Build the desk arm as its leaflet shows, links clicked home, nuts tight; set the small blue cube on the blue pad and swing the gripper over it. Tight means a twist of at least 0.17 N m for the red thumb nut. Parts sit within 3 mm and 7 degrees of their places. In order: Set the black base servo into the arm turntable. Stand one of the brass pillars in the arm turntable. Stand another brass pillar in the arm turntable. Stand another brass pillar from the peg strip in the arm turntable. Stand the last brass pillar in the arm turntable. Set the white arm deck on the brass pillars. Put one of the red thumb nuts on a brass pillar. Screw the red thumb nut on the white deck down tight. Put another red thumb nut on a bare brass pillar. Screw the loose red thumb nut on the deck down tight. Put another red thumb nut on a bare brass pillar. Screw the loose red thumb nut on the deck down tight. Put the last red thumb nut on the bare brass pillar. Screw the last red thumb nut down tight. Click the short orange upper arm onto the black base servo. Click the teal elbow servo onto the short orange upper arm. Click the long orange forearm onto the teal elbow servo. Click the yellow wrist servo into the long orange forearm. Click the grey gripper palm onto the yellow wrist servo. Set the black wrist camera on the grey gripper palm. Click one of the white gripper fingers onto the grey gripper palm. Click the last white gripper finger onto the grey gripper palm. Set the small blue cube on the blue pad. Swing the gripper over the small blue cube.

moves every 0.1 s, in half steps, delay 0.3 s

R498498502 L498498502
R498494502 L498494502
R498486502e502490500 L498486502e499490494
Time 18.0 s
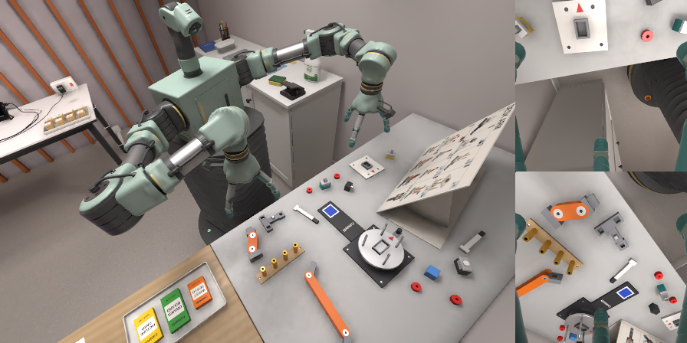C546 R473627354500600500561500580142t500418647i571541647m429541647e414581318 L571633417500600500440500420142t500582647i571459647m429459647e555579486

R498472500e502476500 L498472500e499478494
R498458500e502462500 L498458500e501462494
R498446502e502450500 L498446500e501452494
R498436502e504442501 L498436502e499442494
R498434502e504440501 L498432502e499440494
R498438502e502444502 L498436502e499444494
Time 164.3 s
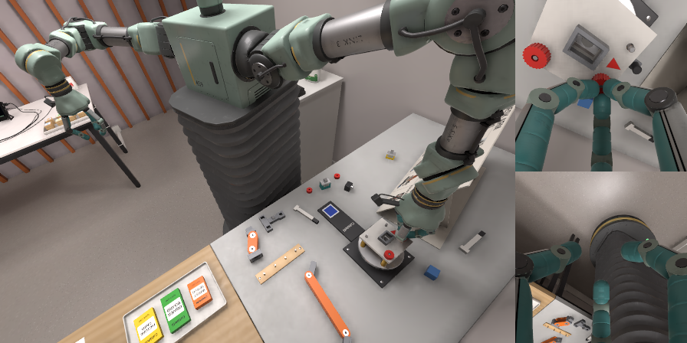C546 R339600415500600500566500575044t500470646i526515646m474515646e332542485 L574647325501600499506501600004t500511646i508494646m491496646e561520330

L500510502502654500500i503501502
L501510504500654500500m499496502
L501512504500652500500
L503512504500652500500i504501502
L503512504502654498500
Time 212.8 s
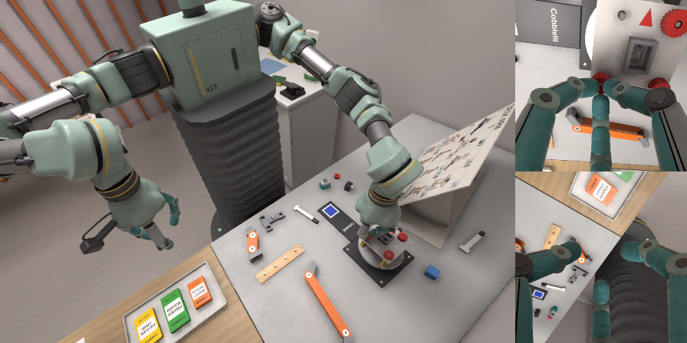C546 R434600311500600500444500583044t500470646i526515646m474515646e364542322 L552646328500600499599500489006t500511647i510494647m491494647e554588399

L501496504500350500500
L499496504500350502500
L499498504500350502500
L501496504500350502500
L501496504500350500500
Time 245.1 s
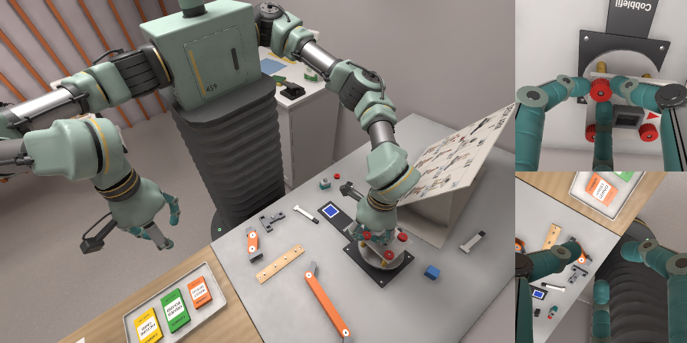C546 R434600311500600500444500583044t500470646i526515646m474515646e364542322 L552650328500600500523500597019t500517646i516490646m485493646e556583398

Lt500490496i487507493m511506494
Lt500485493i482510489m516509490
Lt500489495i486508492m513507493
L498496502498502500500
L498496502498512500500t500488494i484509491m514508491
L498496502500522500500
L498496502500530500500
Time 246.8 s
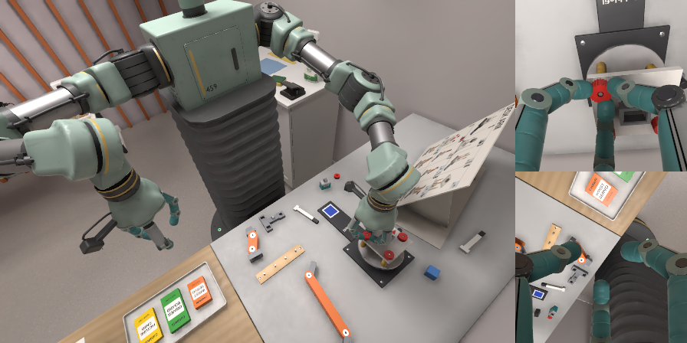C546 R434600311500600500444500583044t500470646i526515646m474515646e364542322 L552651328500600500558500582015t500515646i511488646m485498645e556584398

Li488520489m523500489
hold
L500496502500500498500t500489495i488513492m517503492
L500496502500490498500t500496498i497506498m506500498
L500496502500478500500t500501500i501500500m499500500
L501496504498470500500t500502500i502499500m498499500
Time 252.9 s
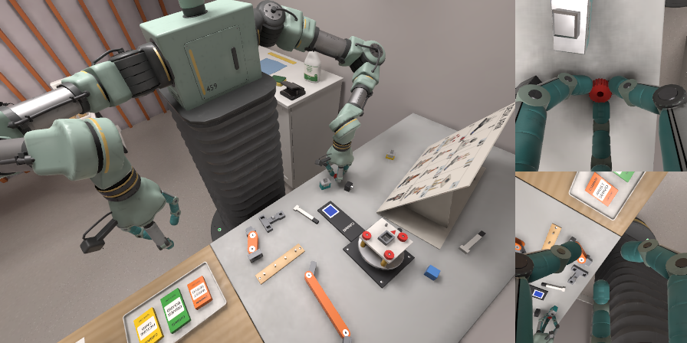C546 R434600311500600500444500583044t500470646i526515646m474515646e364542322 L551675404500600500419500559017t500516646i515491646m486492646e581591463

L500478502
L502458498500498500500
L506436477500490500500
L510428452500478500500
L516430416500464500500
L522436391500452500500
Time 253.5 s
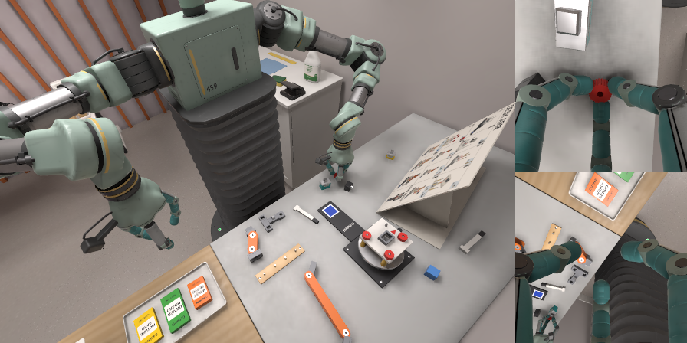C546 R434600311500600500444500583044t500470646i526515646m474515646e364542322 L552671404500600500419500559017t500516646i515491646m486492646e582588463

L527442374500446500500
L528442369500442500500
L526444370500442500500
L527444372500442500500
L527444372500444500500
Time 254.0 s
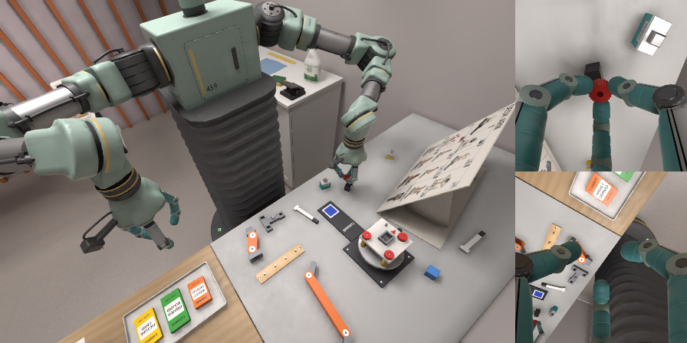C546 R434600311500600500444500583044t500470646i526515646m474515646e364542322 L556658384500600500405500532017t500516646i515491646m486492646e583582445

L527442372500444498500
L527442374500444498500
L526448378500446498500
L522468395498452500500t500494497m507503496
L518490416498462500500t500493497i492505496m509504496
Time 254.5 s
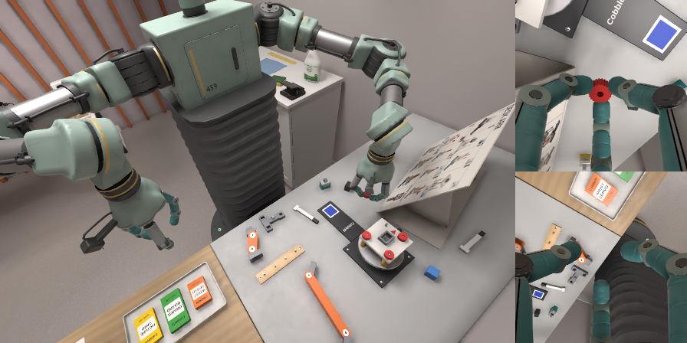C546 R434600311500600500444500583044t500470646i526515646m474515646e364542322 L563646355500600501401500489017t500516646i515491646m486492646e576575420

L512516451498476498500i490506495m509504495
L507530481t500493497
L502528500
hold
hold
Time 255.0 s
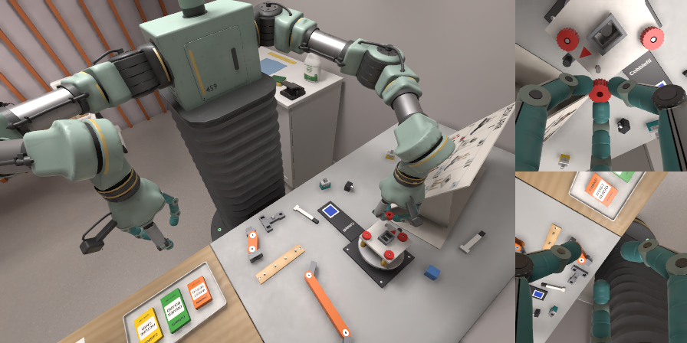C546 R434600311500600500444500583044t500470646i526515646m474515646e364542322 L567643335500600501408500460016t500516646i515492646m487492646e566573405

hold
hold
hold
L501498504
L501498506
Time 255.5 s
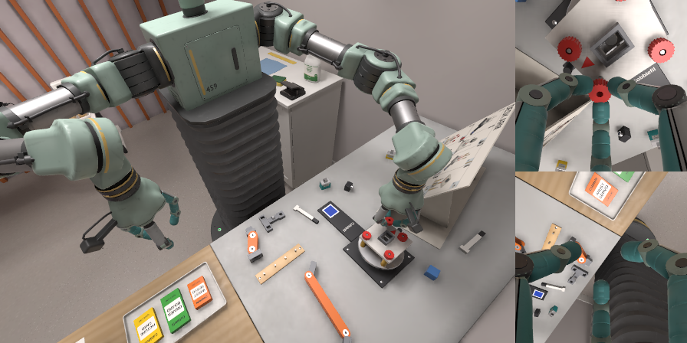C546 R434600311500600500444500583044t500470646i526515646m474515646e364542322 L567646335500600500409500460016t500516646i515492646m487492645e566574405

hold
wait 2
L499500504496500501500
L499504504492500501500
L499510506
L501514506
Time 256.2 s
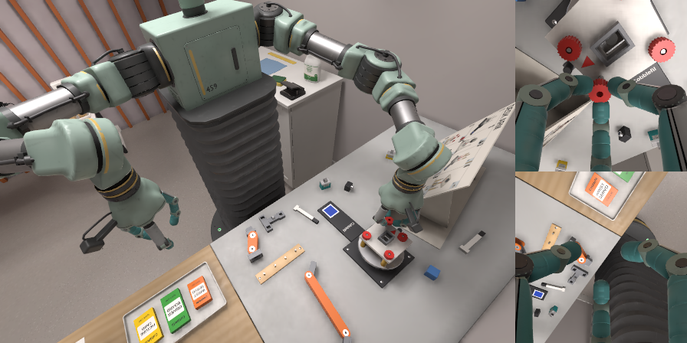C546 R434600311500600500444500583044t500470646i526515646m474515646e364542322 L567646335500600500409500460016t500516646i515492646m487492645e566575406

L499518504
L498516502
L498510502
hold
L501498504
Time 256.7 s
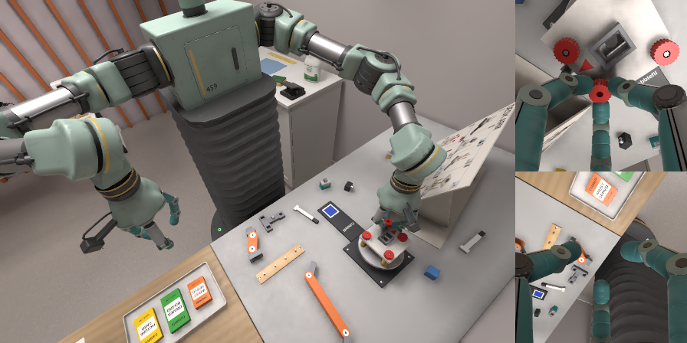C546 R434600311500600500444500583044t500470646i526515646m474515646e364542322 L567649336500600497409498460016t500516646i515492646m487492645e567577407

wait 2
L501498504500544500500m508504497
L503498504500588500500
L503498504500622500500
L503498504498622500500t500495498i492505496m507503497
L501498504498588500500t500498499i497502499m502501499
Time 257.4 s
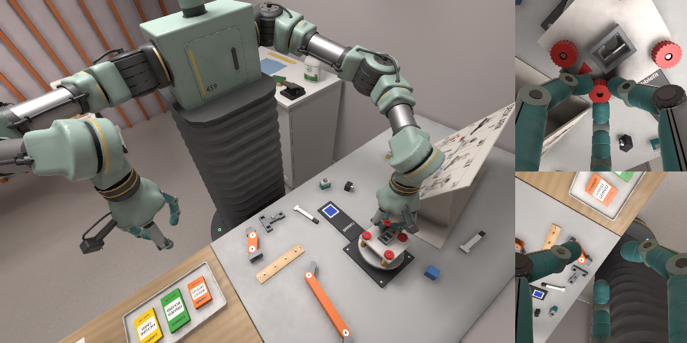C546 R434600311500600500444500583044t500470646i526515646m474515646e364542322 L567650335499600497404499471016t500516646i515491646m486492646e566578407

Lt500501500i501500500m499499500
L501498504500514500500t500502500i502499500m498499500
Lt500502500i502499500m498498500
Lt500502500i502499500
hold
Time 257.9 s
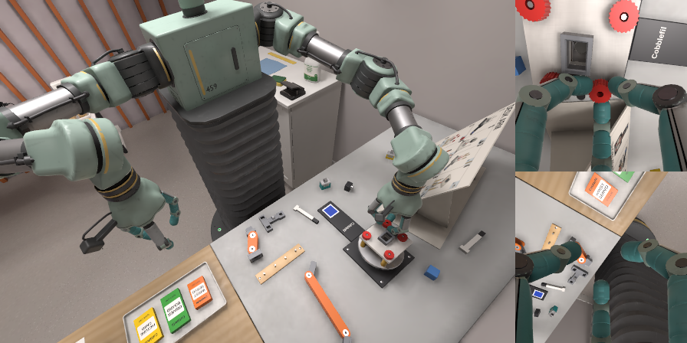C546 R434600311500600500444500583044t500470646i526515646m474515646e364542322 L567650336497600497407499536019t500517646i516491646m485492646e566580407

Lt500501500m499499500
L498494502t500502500m498499500
L498482502502500498500
L498470500503500495500
L500470500503500495500
hold
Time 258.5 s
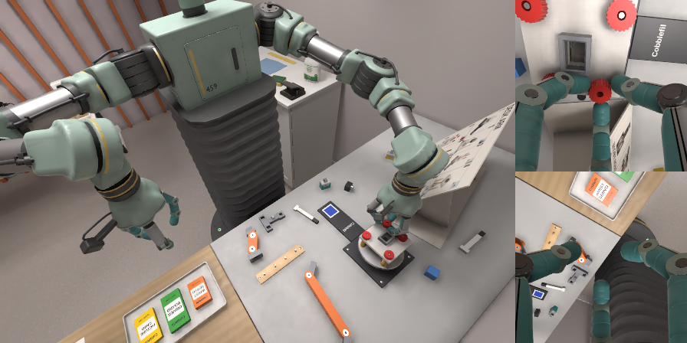C546 R434600311500600500444500583044t500470646i526515646m474515646e364542322 L567650336497600498407498536025t500520646i518489646m483490646e566579407

hold
hold
L499496504502460500500t500497500i497502500m503501500
L499494504502420500500t500490500i491505500m509505500
L499494504500388500500t500493497i491506496m509505496
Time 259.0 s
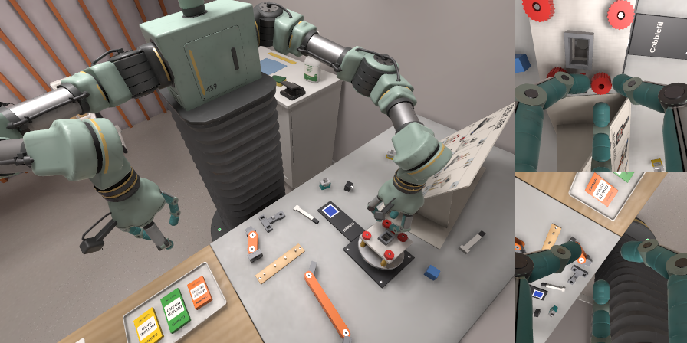C546 R434600311500600500444500583044t500470646i526515646m474515646e364542322 L567646335500600500407500536026t500521646i518489646m482490646e566577406

L500494502500380500500t500499500i498501500m501501500
L501498504500378500500t500499500i498501499m501501499
L501500504500386500500t500487495i485509492m515508492
L499502504500420500500t500499501i500500501m500500501
L501500504500458500500t500500502i501499503m499499503
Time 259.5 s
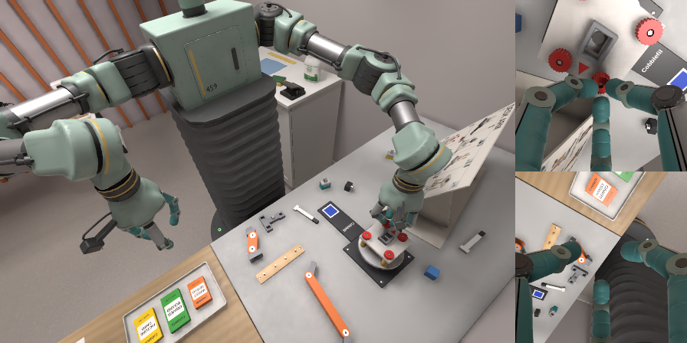C546 R434600311500600500444500583044t500470646i526515646m474515646e364542322 L567646335500600500404500474011t500515645i511494645m488494645e566575405

L498506502t500502502i502499502m498498502
L500510502500506500500i501499502m500500502
L499510504500550500500t500491495i488507493m511506493
L499508504500598500500t500482490i479512485m521512485
L501508506500634500500t500484491
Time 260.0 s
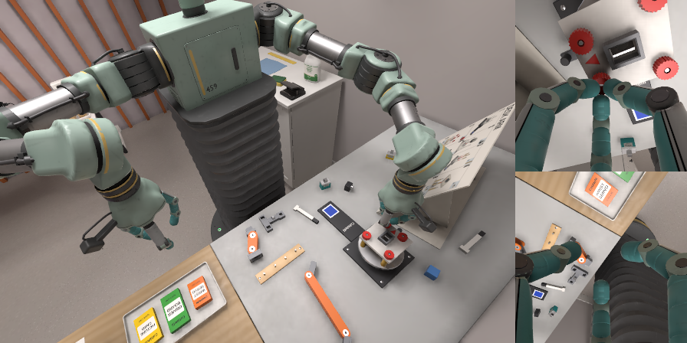C546 R434600311500600500444500583044t500470646i526515646m474515646e364542322 L567647335500600500425500434005t500511646i509495646m491494646e566575405

L503506508500648500500t500492496i490505493m510505494
L503504508500652500500t500494497i492504495m509504495
L503504508500652500500t500502501i502498502m499498502
L503504508500652500500t500498499i497501499m504501499
L503504506500652500500t500493496i492504495m509503495
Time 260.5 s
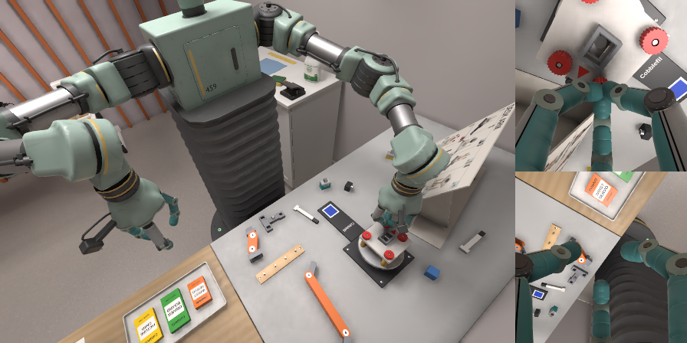C546 R434600311500600500444500583044t500470646i526515646m474515646e364542322 L567647335500600500400500506000t500508645i505498644m494498644e565578405

L503506506500652500500i490505495
L501506504500652500500i491504495
L501504504500652500500t500492496i491505495m510504495
L501504504500652500500i490505494
L501504504500652500500
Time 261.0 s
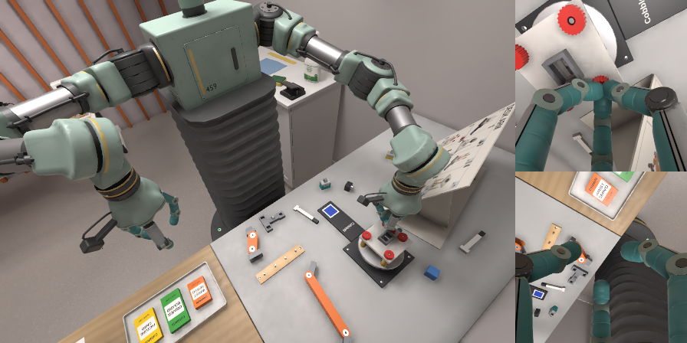C546 R434600311500600500444500583044t500470646i526515646m474515646e364542322 L567647335500600500462500592000t500509645i505498644m494498644e564581406

L501504504500652500500i491504495
L501504504500652500500m509503495
L501504504500652500500
L501506504500652500500t500493496i492504495m508503495
L501506504500652500500t500493497m508503496
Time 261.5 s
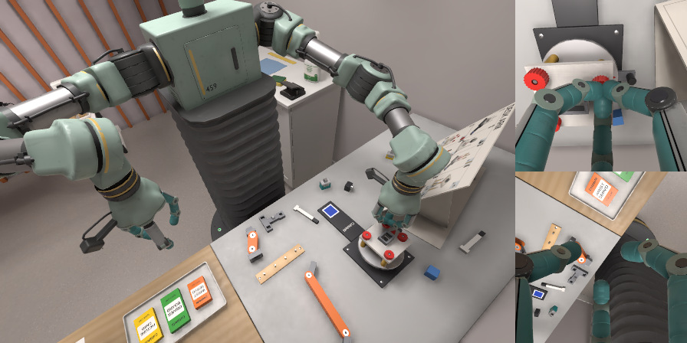C546 R434600311500600500444500583044t500470646i526515646m474515646e364542322 L567647335500600500567500575000t500509645i505498644m494498644e563583406

L499504504500652500500
L499504504500654500500t500492496i491504495m509503495e495506497
L499506504500654500500
L499506504500652500500t500493497i492504496m508503496
L499506504500652502500t500494497
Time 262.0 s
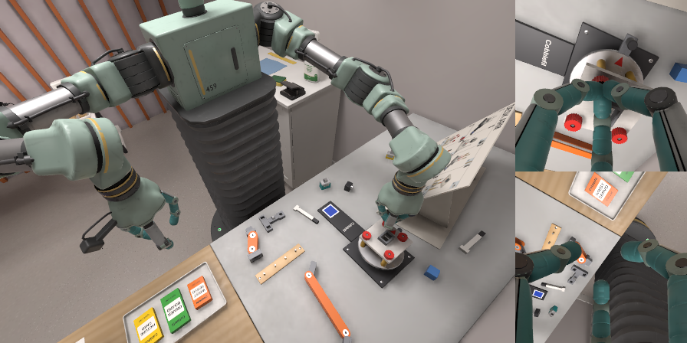C546 R434600311500600500444500583044t500470646i526515646m474515646e364542322 L567647335500600501596500473000t500509645i505498644m494498644e562585406

L499506504500652502500i493504496m507503496
L499506506500652502500t500495497i494503496
L499506506500644500500t500495498i494503497m506502497
L499506506500602500500
L499506506500556500500t500494497i493503496m507502496
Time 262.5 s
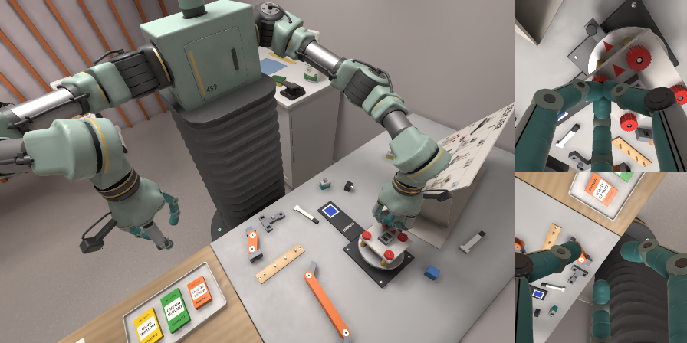C546 R434600311500600500444500583044t500470646i526515646m474515646e364542322 L567647335500600500517500401000t500509645i505498644m494498644e561586405

hold
Lt500495497i494503497m506502497
Lt500496498
L499504508t500494497i493504496m507503496
L499498508i492504496m508503496
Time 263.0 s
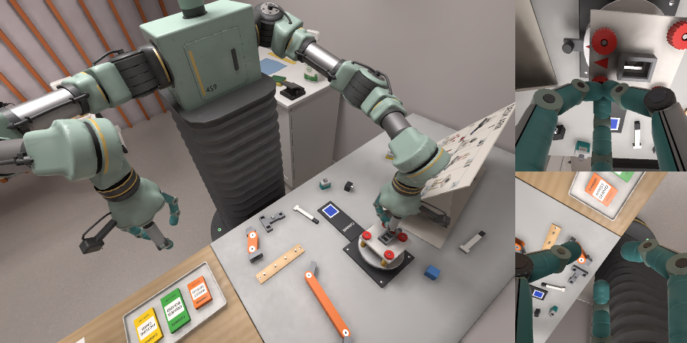C546 R434600311500600500444500583044t500470646i526515646m474515646e364542322 L567648335500600500461500408000t500509645i505497644m494498644e561587406

L499490506500492500500
L499488506500450500500
L501486506500402500500i492504496
L501490506500368500500t500502501i504497502m497497502
L501494504500354500500
